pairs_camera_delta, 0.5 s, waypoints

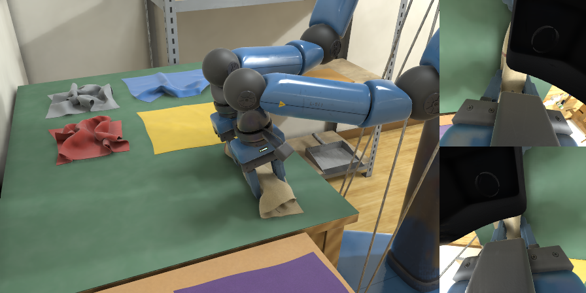R 58 20 930, 25 79 56, -91 39 -15, 32. L 99 79 831, 25 80 55, 91 -39 15, 45. Base. Camera 1312, -2 -86 -50

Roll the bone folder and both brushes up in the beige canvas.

R: position x=+1 y=+1 z=+1 rotation rx=+0.1 ry=-0.1 rz=+0.4 grip=-6 | L: position x=+1 y=+0 z=+1 rotation rx=+0.1 ry=+0.1 rz=+0.1 grip=-6 | base forward=+0 left=+0 turn_left=+0.0
